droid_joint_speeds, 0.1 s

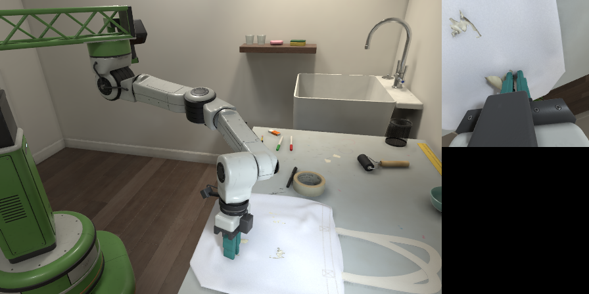R joints 54 86 99 44 -99 -76 -37, 421 -653 766, -10 -6 -99, -86 -49 11, 11. Torso joints 268. Camera 153 -1112 1327, 43 78 -45, 87 -49 -3

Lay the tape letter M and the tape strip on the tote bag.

[0.04, 0.00, 0.00, -0.05, 0.01, -0.02, 0.01, 0.80, 0.000]
